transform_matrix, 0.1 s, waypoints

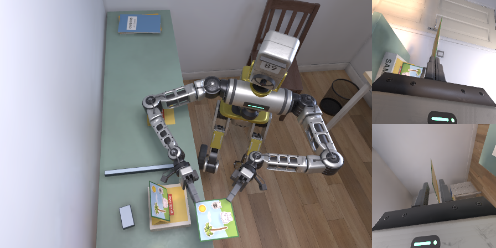R 595 -189 197, 82 57 1, 0 1 -100, 26. L 559 -67 200, 90 -43 0, 0 0 100, 0. Base. Camera 892 -221 1142, -55 -7 -83, -21 98 6
right matrix: 0.569 0.003 0.823 0.595 -0.823 0.007 0.569 -0.189 -0.004 -1.000 0.007 0.197; gripper: 0.026
left matrix: 0.430 0.000 0.903 0.559 0.903 -0.003 -0.430 -0.067 0.003 1.000 -0.001 0.200; gripper: 0.000
base: 0.000 0.000 0.000

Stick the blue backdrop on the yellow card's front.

right matrix: 0.565 0.003 0.825 0.594 -0.825 -0.006 0.565 -0.191 0.007 -1.000 -0.001 0.197
left matrix: 0.430 0.005 0.903 0.558 0.903 0.003 -0.430 -0.066 -0.005 1.000 -0.003 0.201
